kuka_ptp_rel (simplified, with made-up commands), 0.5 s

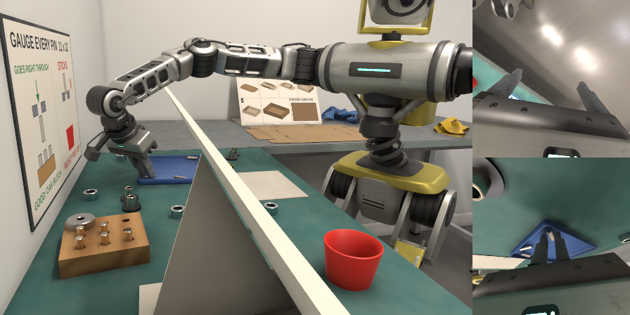R joints 96 35 -125 52 -68 99 -5, 473 -378 827, -48 -14 -86, 28 -96 0, 15. L joints 38 106 -31 112 105 -92 13, 303 463 960, 0 0 -100, 0 100 0, 110. Torso joints 332. Base. Camera 882 324 1096, -69 -67 -28, -70 71 3

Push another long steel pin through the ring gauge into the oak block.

R: PTP_REL {A1 -0.80, A2 -0.29, A3 0.02, A4 -0.51, A5 -0.05, A6 -0.56, A7 -0.12}
L: PTP_REL {A1 -0.04, A2 -0.08, A3 0.08, A4 -0.04, A5 -0.04, A6 -0.07, A7 0.03}
